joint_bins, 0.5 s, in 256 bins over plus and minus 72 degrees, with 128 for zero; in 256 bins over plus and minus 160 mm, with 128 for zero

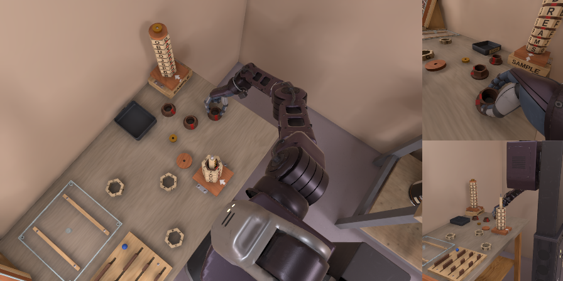R joints 24 50 -46 39 -45 61 114, 405 -354 23, -20 54 -82, 94 35 0, 35, tips 13 16 104, 20 64 105, 5 64 105, -8 34 53, -18 33 49. Torso joints 761. Base. Camera 126 27 1083, 20 -25 -95, -79 -61 0

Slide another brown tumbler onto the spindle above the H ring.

121 158 125 187 126 115 154 64 128 128 128 128 126 127 129 126 127 128 128 126 128 128 126 128 128 128 128
